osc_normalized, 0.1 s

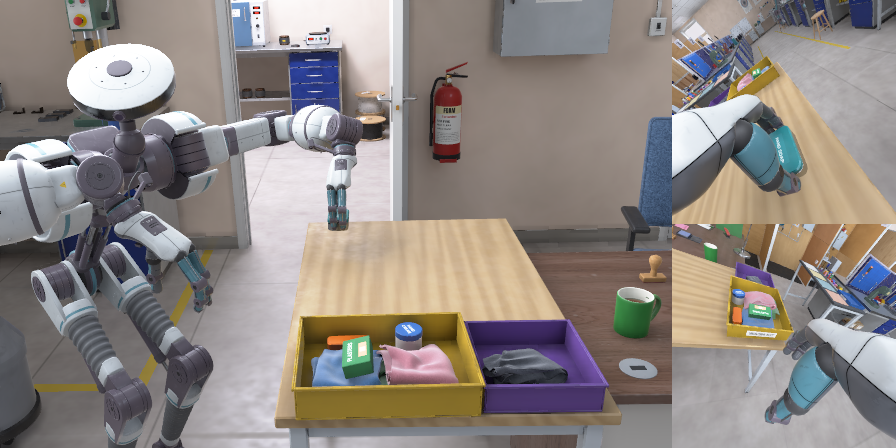R 616 -206 186, -1 10 -99, 99 16 0, 101, tips 21 -2 153, 30 118 155, 6 119 155. L 452 445 99, 3 -4 -100, -63 78 -5, 85, tips 21 -6 154, 30 -112 155, 6 -113 155. Base. Camera 1587 -842 757, -62 69 -37, 76 65 -3

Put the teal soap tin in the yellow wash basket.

[0.000, 0.000, 0.000, 0.000, 0.000, 0.000, -0.69, 0.000, 0.000, 0.000, 0.000, 0.000, 0.000, 0.000, 0.000, 0.000, 0.112, -0.041, 0.035, 0.000, 0.000, 0.000, -0.19, 0.000, 0.000, 0.000, 0.000, 0.000, 0.000, 0.000, 0.000, 0.000, 0.000, 0.000, 0.000]
